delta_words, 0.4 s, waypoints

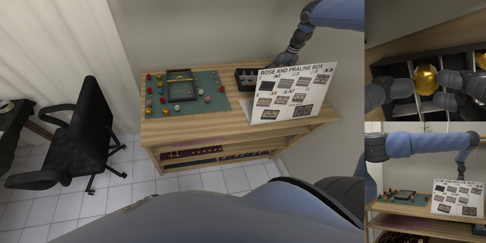R 582 628 738, 0 100 -1, -97 0 23, 24, tips 0 -25 159, 15 23 160, -15 21 160. Base. Head -6 57. Camera 718, 0 84 55, 100 1 0

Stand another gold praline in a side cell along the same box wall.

R down 35 away 1 close 14t500505498i500496498m500498499 B500500500 E501500
